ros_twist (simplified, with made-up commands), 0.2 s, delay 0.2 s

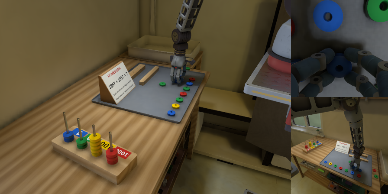R 688 -280 24, 0 0 -100, -2 100 0, 12, tips 18 -14 148, 18 14 147, -18 14 148, -18 -15 148. Base. Camera 178 822 587, 48 -73 -49, -83 -55 1

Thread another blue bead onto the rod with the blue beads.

twist: {linear: {x: 0.028, y: 0.197, z: 0.071}, angular: {x: 0.00, y: 0.00, z: 0.00}}
gripper: {position: 0.000}
thumb: {thumb_x: 0.000, thumb_y: 0.022, thumb_z: -0.011}
index: {index_x: 0.000, index_y: -0.033, index_z: -0.018}
middle: {middle_x: 0.000, middle_y: -0.031, middle_z: -0.016}
ring: {ring_x: 0.000, ring_y: 0.030, ring_z: -0.017}
cmd_vel: {linear: {x: 0.000, y: 0.000}, angular: {z: 0.00}}
